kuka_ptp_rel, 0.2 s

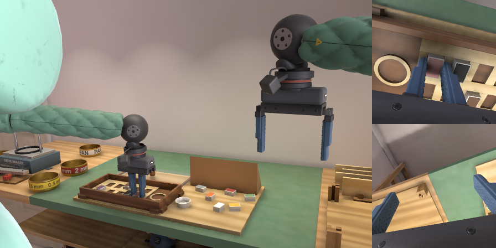R joints 118 46 -90 118 -63 99 -107, 604 -146 266, 0 0 -100, 0 100 0, 110. L joints 119 61 -119 116 101 -81 58, 687 343 40, 0 0 -100, -13 99 0, 21. Torso joints 448. Camera 6 -296 437, 82 54 -19, 55 -84 -3

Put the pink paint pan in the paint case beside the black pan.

L: PTP_REL {A1 -0.04, A2 -0.03, A3 0.02, A4 -0.09, A5 0.09, A6 0.02, A7 0.43}
L: GRIP(31.2)
